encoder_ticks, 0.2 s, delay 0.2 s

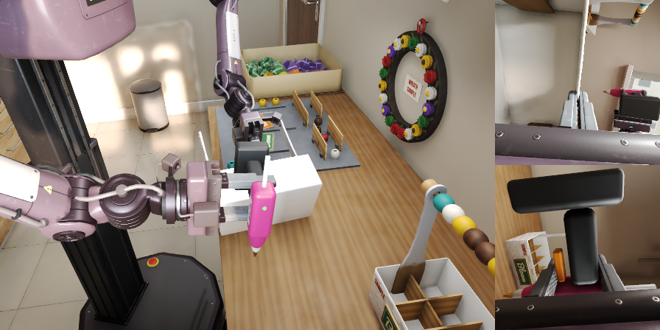R joints 53 74 -119 112 55 -5 -28, 485 -248 291, 91 38 -15, 14 4 99, 50. L joints 54 43 -122 94 33 7 -33, 429 8 173, 44 -84 -31, 16 -26 95, 2. Torso joints 887. Base. Camera 569 -671 656, -20 79 -57, 98 22 -5
2649,2892,691,3323,2674,1996,1726,50,2664,2541,658,3123,2419,2127,1675,2,887,0,0,2048

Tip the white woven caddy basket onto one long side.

2648,2891,690,3323,2676,1997,1727,48,2522,2464,735,2830,2577,2505,1760,0,888,0,0,2048
